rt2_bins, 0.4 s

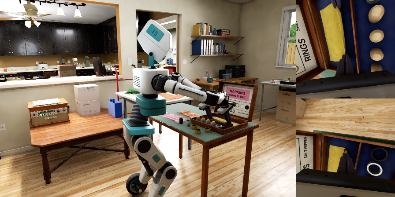R 622 -218 39, 42 10 -90, -88 -20 -43, 2. L 580 -33 40, 43 9 -90, -88 -19 -44, 2. Base. Camera -464 -1428 578, 32 92 -21, 94 -33 -2

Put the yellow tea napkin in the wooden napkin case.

0 125 127 123 128 128 128 249 125 127 123 129 129 128 250 128 128 128
